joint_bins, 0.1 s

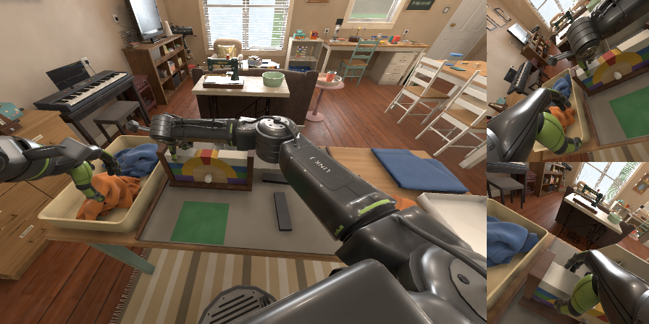R joints 87 0 -92 61 50 -76 94, 637 50 952, 9 16 -98, 91 -41 1, 62, tips 15 8 125, 24 85 125, 6 86 126, -10 41 62, -21 39 55. L joints 86 59 -64 127 71 -89 54, 435 199 1076, 1 1 -100, -98 19 0, 62, tips 14 -8 124, 24 -85 125, 6 -85 125, -10 -40 66, -21 -39 60. Torso joints 409. Base. Head -20 45. Camera 100 -26 1386, 66 -24 -71, -34 -94 0

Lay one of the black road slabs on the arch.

128 128 128 128 128 128 128 165 128 128 128 128 128 128 128 128 128 128 128 128 128 128 129 128 128 128 128 128 128 128 165 128 128 128 128 128 128 128 128 128 128 128 128 128 128 128 128 128 128 128 128 128
